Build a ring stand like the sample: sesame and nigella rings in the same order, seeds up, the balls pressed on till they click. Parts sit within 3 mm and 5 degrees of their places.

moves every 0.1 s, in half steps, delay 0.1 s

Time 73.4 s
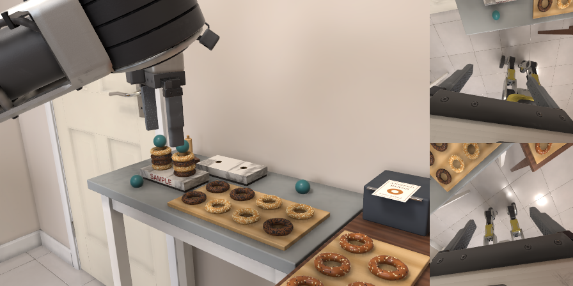C516 R483542401500600500543500410110e490497330 L424527468500600500543500410110e354476486

hold
B501500503
B505500512
B510500524
B515501536
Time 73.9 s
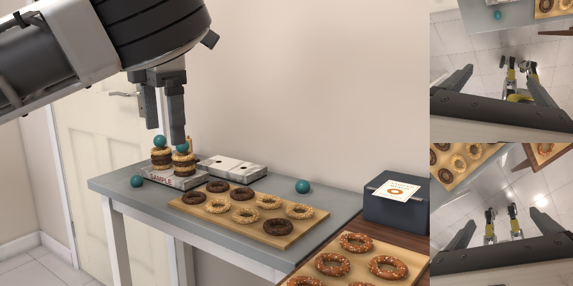C516 R484542405500600500546500411110e494497334 L423527470500600500546500411110e352476486

R501500503 L499500502 B519501547
B523501556
R499500502 B526501563
B529502569
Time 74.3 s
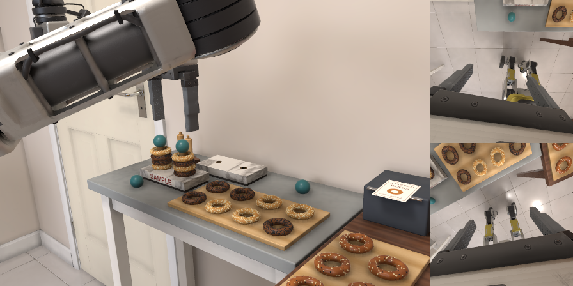C516 R486542426500600500560500420110e508497358 L415527480500600500560500420110e342476484

L499502502 B530502573
B531502575
B531502575
B530502574
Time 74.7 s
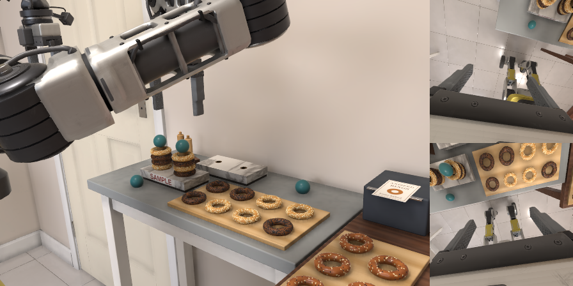C516 R483542455500600500577500436110e520497394 L401527492500600500577500436110e330476479

B528502570
B526502564
B524502557
B520501549
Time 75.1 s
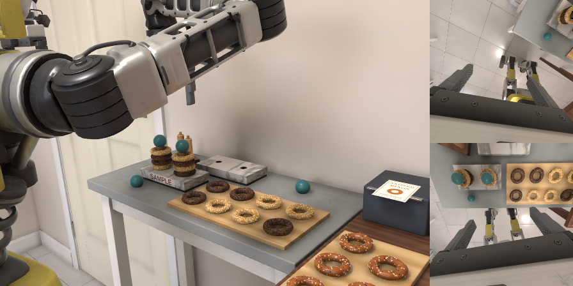C516 R474542482500600500589500454110e523497427 L386527499500600500589500455110e321476472

B516500539
L501498498 B511500527
R501500498 B506500515
R501500498 L503500499
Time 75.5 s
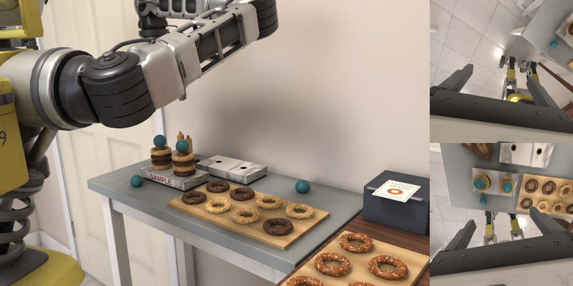C516 R470542490500600500592500461110e523497442 L381527501500600500592500461110e317476468

hold
hold
hold
hold
R508516527503502499479
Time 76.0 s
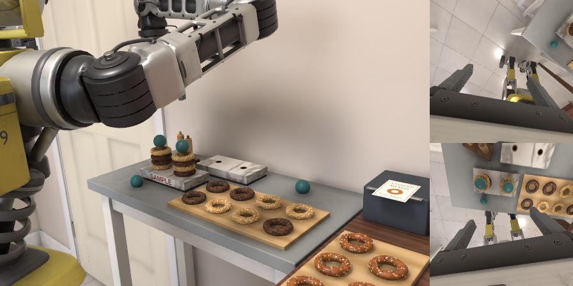C516 R470542489500600500592500461110e523497441 L382527501500600500592500461110e317476468

R518534555506506497460
R522550576506506497462
R525556587506506497472
R528558591506506497500
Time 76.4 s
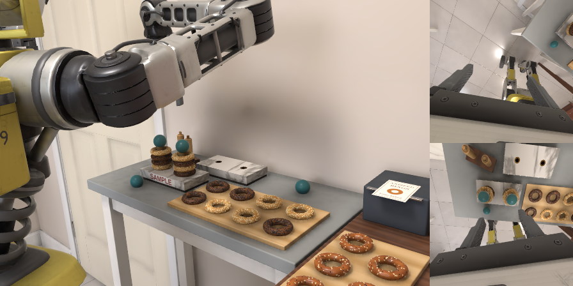C516 R475552505502600504590500457046e520502447 L382527501500600500592500461110e317476468

R529558593506506497490
R528562591509506496500
R525564584509504496500
R518560562508504498500
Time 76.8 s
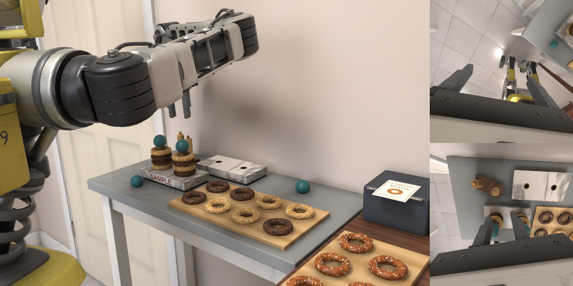C516 R480563522505600508588500453036e512510456 L382527501500600500592500461110e317476468

R511550538508506498500
R506528519
hold
hold
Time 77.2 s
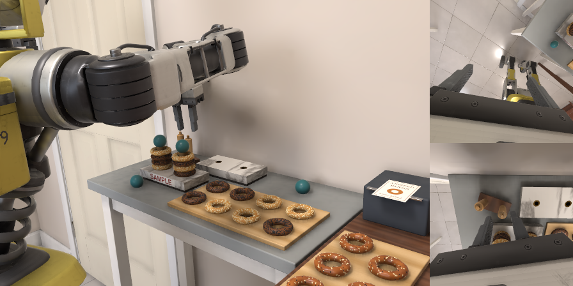C516 R482572529507599512587500451036e510514458 L382527501500600500592500461110e317476468

hold
hold
hold
R501522498
R500544496
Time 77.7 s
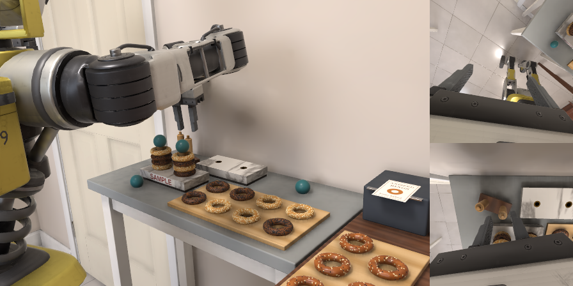C516 R482575529507599512587500451036e510515458 L382527501500600500592500461110e317476468

R499554497
R500550500
R500536500
R500518500
